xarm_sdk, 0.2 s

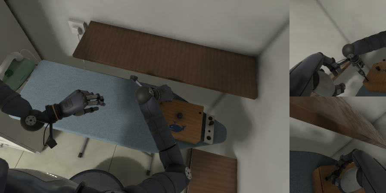R 571 -291 1003, 7 -10 -99, 76 -64 12, 10, tips 17 37 122, 23 62 124, 6 63 124, -10 42 56, -22 42 51. L 401 -55 1149, 47 -57 -67, -43 51 -74, 24, tips 15 -27 124, 23 -67 125, 7 -66 125, -10 -40 66, -21 -39 60. Base. Camera 120 -253 1833, 47 5 -88, 22 -97 7
right.set_servo_cartesian([571.2, -291.4, 1003.1, 173.4, 2.0, 49.8])
right.set_gripper_position(88)
right.move_thumb(17.3, 37.3, 122.3)
right.move_index(23.3, 61.7, 124.4)
right.move_middle(6.3, 63.0, 124.2)
right.move_ring(-10.1, 42.4, 56.1)
right.move_little(-21.9, 41.8, 51.2)
left.set_servo_cartesian([400.9, -54.5, 1148.6, -132.0, -0.3, -140.0])
left.set_gripper_position(216)
left.move_thumb(14.7, -27.1, 124.1)
left.move_index(23.4, -66.6, 125.3)
left.move_middle(6.5, -66.3, 125.1)
left.move_ring(-9.9, -40.5, 66.4)
left.move_little(-20.9, -38.8, 59.7)
base.move(0.0, 0.0, 0.0)

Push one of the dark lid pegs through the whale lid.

right.set_servo_cartesian([569.4, -291.2, 999.9, 173.4, 2.0, 49.8])
right.set_gripper_position(0)
right.move_thumb(17.4, 57.4, 113.9)
right.move_index(21.8, 52.2, 121.2)
right.move_middle(5.8, 50.4, 118.8)
right.move_ring(-10.6, 41.9, 56.6)
right.move_little(-21.5, 41.8, 51.3)
left.set_servo_cartesian([400.9, -54.4, 1148.6, -132.0, -0.3, -140.0])
left.set_gripper_position(213)
left.move_thumb(14.9, -26.8, 124.4)
left.move_middle(6.6, -66.1, 125.0)
left.move_ring(-9.9, -40.6, 66.4)
left.move_little(-20.6, -38.7, 59.7)
